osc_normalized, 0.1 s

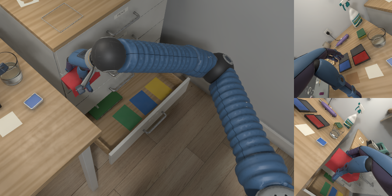R 741 -196 858, 1 1 -100, 100 1 1, 33, tips 15 12 145, 23 60 142, 6 59 142, -10 59 138. L 833 95 934, 0 0 -100, -97 -26 0, 116, tips 15 27 139, 23 -111 142, 6 -111 142, -10 -112 137. Camera 305 96 1637, 28 -43 -86, -74 -66 9

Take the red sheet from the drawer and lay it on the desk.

[-0.008, 0.145, 0.016, 0.000, 0.000, 0.000, 0.44, 0.000, 0.000, 0.000, 0.000, 0.000, 0.000, 0.000, 0.000, 0.000, 0.000, 0.000, 0.000, 0.000, 0.000, 0.000, 0.000, 0.000, 0.000, -1.00, 0.000, 0.000, 0.000, 0.000, 0.000, 0.000, 0.000, 0.000, 0.000, 0.000, 0.000, 0.000]
